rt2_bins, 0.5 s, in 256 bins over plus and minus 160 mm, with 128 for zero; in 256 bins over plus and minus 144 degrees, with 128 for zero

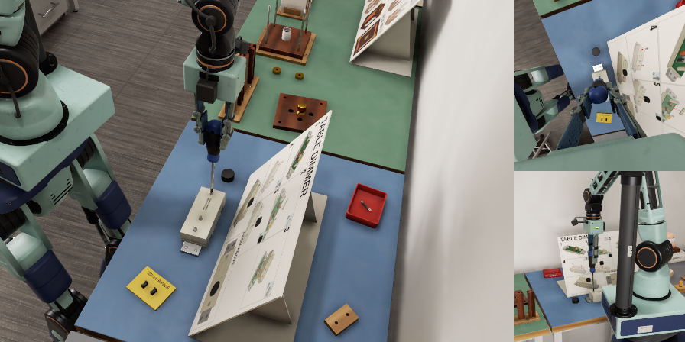R 370 142 1069, -1 -1 -100, 98 18 -1, 31. Base. Camera 710 -442 1750, -25 61 -76, 89 46 7

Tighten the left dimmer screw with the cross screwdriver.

0 130 127 128 128 128 84 255 128 128 128
